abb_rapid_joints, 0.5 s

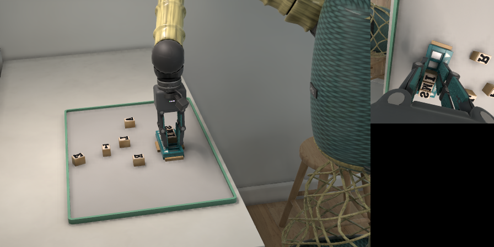R joints 120 19 62 112 -68 -65 -14, 615 73 47, 0 0 -100, 100 8 0, 29. Torso joints 508. Camera 729 1558 840, -9 -89 -45, -99 11 -3
MoveAbsJ [119.6,18.8,62.1,111.9,-68.2,-64.9,-13.6], vmax, fine, tool0;
g_MoveTo 28.8;
Set_torso [508.0];

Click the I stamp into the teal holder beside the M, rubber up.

MoveAbsJ [119.8,18.6,61.8,112.0,-68.5,-64.8,-13.3], vmax, fine, tool0;
g_MoveTo 50.0;
